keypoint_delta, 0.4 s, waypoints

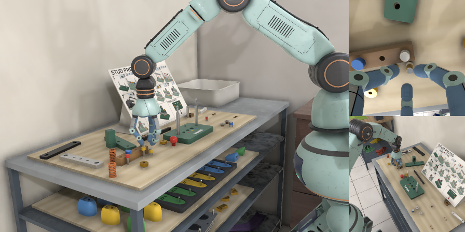R -100 376 1134, 0 100 0, 96 0 27, 26, tips 0 -21 147, 18 10 147, -18 10 146. Base. Camera 441, -1 25 97, 100 3 0

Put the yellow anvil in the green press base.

R499502500494500503504500498t500500500i500500500m500500500
